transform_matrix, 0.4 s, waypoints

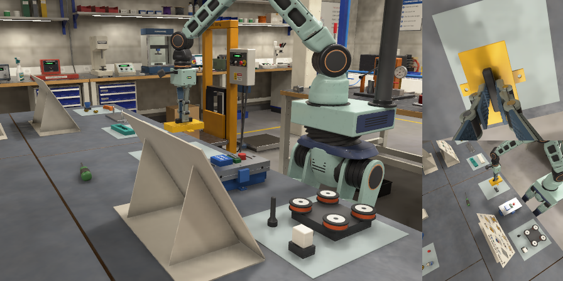R 391 -379 160, 0 -1 -100, -1 -100 1, 13. Base. Camera 1080 872 442, -53 -81 -26, -84 55 0
matrix: 1.000 -0.011 -0.002 0.391 -0.011 -1.000 -0.008 -0.379 -0.002 0.008 -1.000 0.160; gripper: 0.013
base: 0.000 0.000 0.000

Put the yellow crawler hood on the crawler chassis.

matrix: 1.000 -0.010 -0.004 0.398 -0.010 -1.000 -0.003 -0.235 -0.004 0.003 -1.000 0.160; gripper: 0.000
